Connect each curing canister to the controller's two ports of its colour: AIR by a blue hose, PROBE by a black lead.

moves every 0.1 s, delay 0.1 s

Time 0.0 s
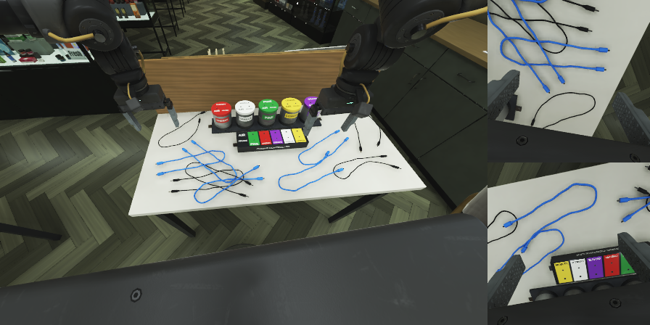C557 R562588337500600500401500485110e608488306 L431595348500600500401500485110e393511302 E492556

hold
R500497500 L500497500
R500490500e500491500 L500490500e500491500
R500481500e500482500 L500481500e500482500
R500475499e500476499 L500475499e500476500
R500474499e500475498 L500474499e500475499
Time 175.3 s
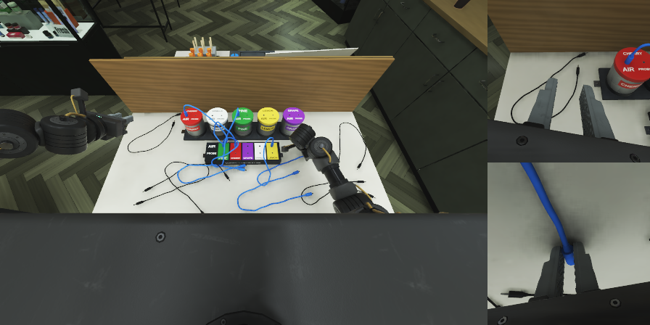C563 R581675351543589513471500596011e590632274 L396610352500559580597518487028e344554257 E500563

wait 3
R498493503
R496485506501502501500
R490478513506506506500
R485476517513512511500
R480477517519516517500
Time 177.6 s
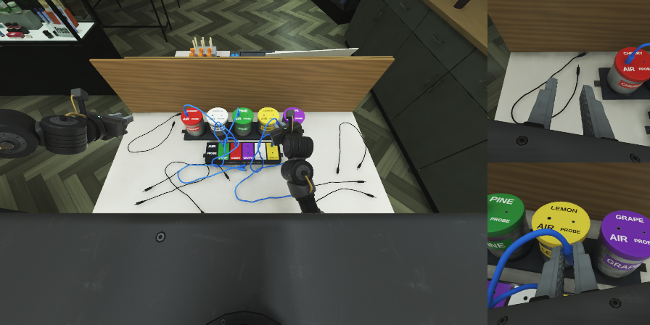C563 R533633370485546587595483525011e558640254 L396610352500559581597518487028e344554257 E500563

R475497543499501516500e479490533
R483509543498501511500e492490534
R491514532e498493525
R496511520499501502500e502496516
R499505508
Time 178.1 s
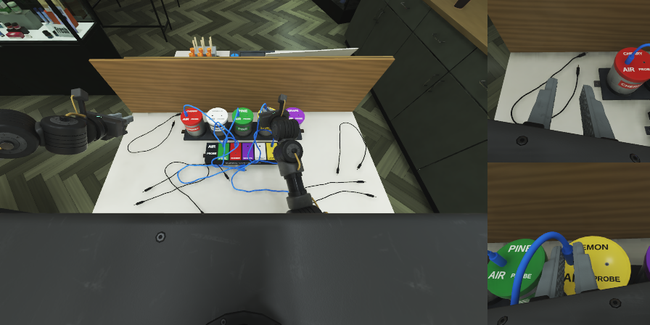C563 R525635387479545587597500523011e551636267 L396610351500559580597518487028e344554257 E500563

R500502503500500500500
hold
hold
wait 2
R501502500
R501504500499500500500
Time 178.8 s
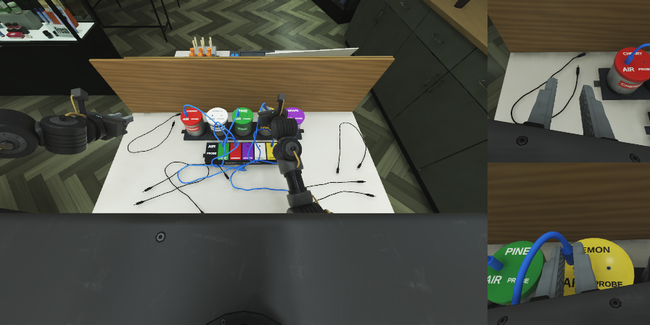C563 R525636388479544587597500523011e552636268 L396610352500559580597518487028e344554257 E500563

R500506500
R500506500
R500506500
R500506500
R500506500
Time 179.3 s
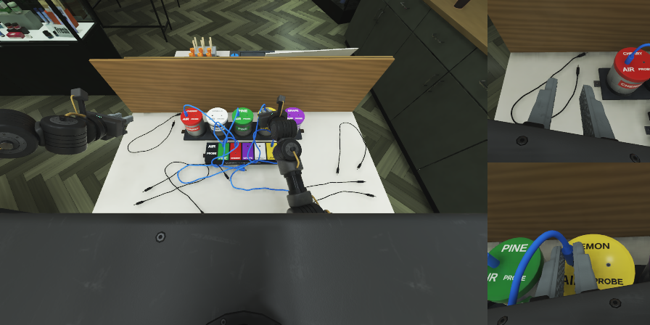C563 R525639388479545587597500523011e552636268 L396610352500559580597518487028e344554257 E500563

R500505500
hold
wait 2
R500505500
R500507500498500500500
R501509500
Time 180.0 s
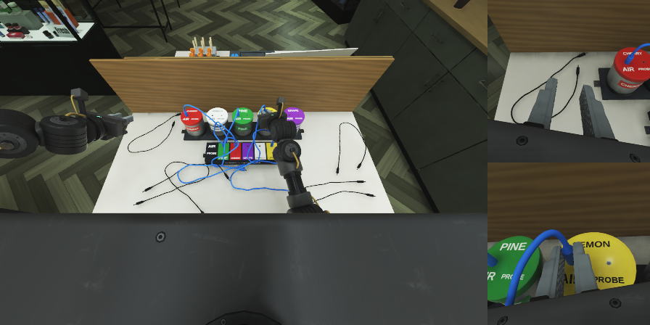C563 R525639389479544587597500523011e552636267 L396610352500559581597518487028e344554257 E500563

R501511500497500499500
R501513500
R501516500496500499500
R500518500
R500518500495500500500
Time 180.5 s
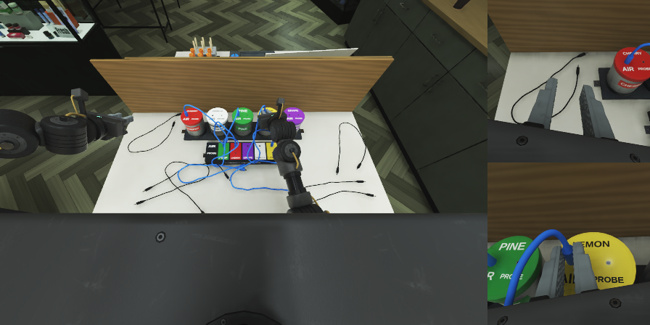C563 R525640389479543588597500523011e552636268 L396610352500559581597518487028e344554258 E500563

R500520499
R500522500494500499500
R500524500
R500525500
R500527500492499499500
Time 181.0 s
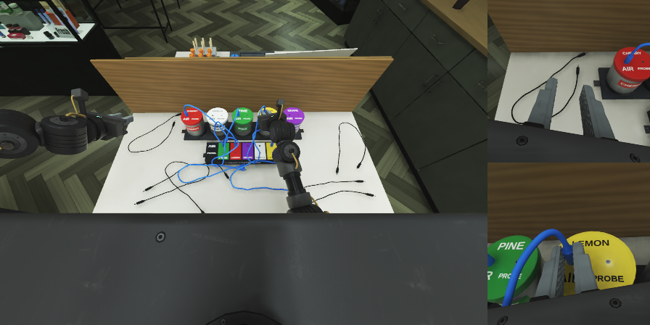C563 R525640390480542588597499523011e552636268 L396610352500559581597518487028e344554258 E500563

R500528500
R500528499492500499500
R500502503499500500500
hold
hold
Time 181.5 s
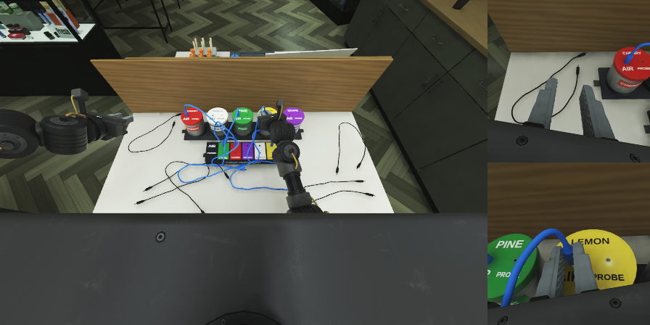C563 R525641389479543588597499523011e551636267 L396610352500559581597518487028e344554258 E500563

hold
hold
hold
R500500503
R500499503
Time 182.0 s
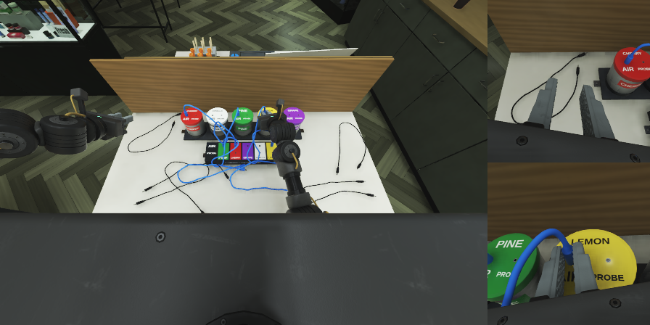C563 R525641389479544588597500523011e551636267 L396610352500559581597518487028e344554257 E500563

hold
hold
hold
R500500500500500500500
hold
hold
